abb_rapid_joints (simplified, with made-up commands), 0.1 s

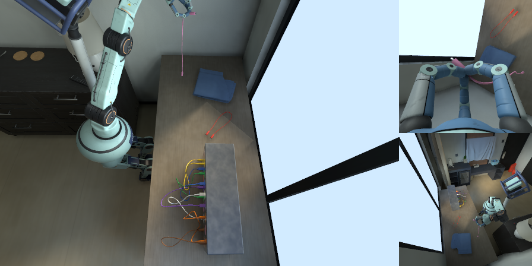R joints -55 31 26 -62 101 -109, 500 295 611, 66 -43 -62, -45 44 -78, 1, tips 0 -8 130, 9 2 134, -8 2 134. Torso joints 217. Base. Camera 324 -648 1208, 13 43 -89, 98 -20 5
MoveAbsJ [-54.8,30.6,26.2,-61.9,101.5,-108.6], v10, fine, tool0;
g_MoveTo 1.1;
Set_thumb [0.0,-8.3,129.7];
Set_index [8.5,1.6,133.9];
Set_middle [-8.5,1.6,133.8];
Set_torso [217.4];
Set_base [0.0,0.0,0.0];

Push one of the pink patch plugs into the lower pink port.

MoveAbsJ [-53.0,29.0,20.3,-64.3,100.2,-117.2], v400, fine, tool0;
g_MoveTo 0.0;
Set_thumb [0.0,-3.6,127.1];
Set_index [-7.4,-4.3,121.6];
Set_middle [7.5,-4.4,121.5];
Set_base [0.0,-0.1,0.0];
